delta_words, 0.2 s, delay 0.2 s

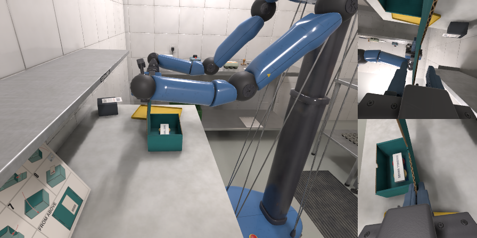R -134 362 1053, 0 66 -75, -100 -2 -1, 6. L -118 266 812, -8 36 93, -100 -4 -7, 40. Base. Camera 1387, 1 43 90, 100 -3 0

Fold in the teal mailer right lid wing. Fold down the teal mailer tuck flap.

R right 1 up 1 near 1 close 6 L right 0 tipaway 0 close 40 B500500500
